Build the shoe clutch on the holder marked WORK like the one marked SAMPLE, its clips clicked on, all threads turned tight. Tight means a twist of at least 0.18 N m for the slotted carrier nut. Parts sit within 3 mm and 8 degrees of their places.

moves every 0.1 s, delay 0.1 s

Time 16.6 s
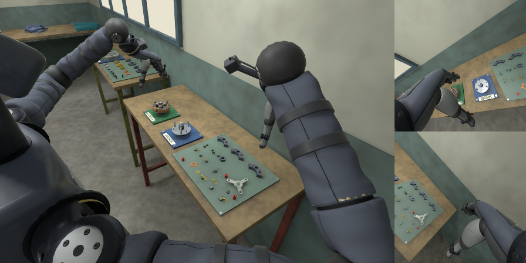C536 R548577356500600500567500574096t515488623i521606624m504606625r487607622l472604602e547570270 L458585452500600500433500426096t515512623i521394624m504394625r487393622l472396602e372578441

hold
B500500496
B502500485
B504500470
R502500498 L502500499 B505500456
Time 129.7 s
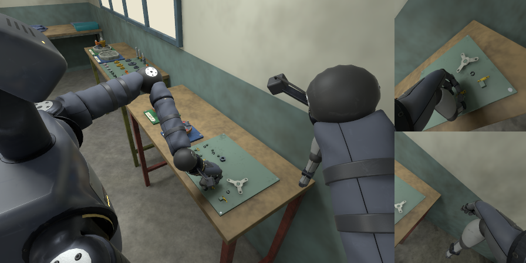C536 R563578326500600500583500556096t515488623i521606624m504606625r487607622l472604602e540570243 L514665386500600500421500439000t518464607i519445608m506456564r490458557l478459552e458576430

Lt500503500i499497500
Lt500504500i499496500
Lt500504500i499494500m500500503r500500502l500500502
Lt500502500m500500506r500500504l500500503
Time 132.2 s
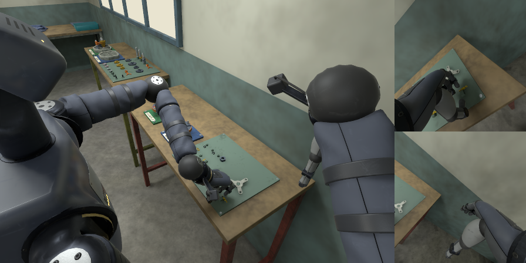C536 R563578326500600500583500556096t515488623i521606624m504606625r487607622l472604602e540570243 L520662371500600500412500452018t517476607i517430608m506457574r490460566l478461559e464582425

L500509500
L500507500
L499505500
L499504500
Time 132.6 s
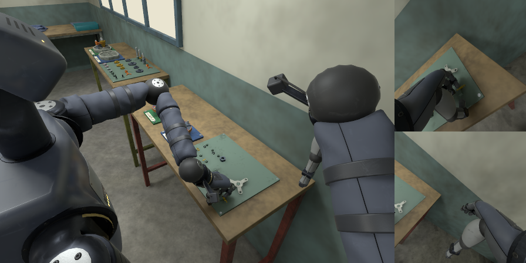C536 R563578326500600500583500556096t515488623i521606624m504606625r487607622l472604602e540570243 L521665371500600500412500452018t517476607i517430608m506457574r490460566l478461559e464585425

L500503500
L501503500
L501503500
L502503500
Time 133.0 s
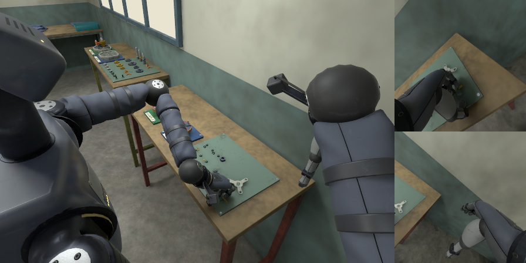C536 R562578326500600500583500556096t515488623i521606624m504606625r487607622l472604602e540570243 L521666371500600500412500452017t517476607i517431607m506457574r490460566l478461559e464585425

L502502500
L502502500i499497502
L502502500
L502502500i499497503
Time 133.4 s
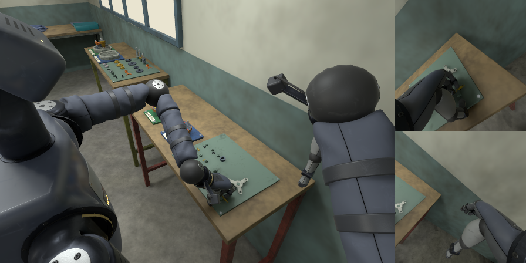C536 R562578326500600500583500556096t515488623i521606624m504606625r487607622l472604602e540570243 L522666371501600500412501452017t517476607i517431606m506457574r490460566l478461559e464585424

L502502500
L502501499i500500501
L501497499i500501499
L500495500i500502499
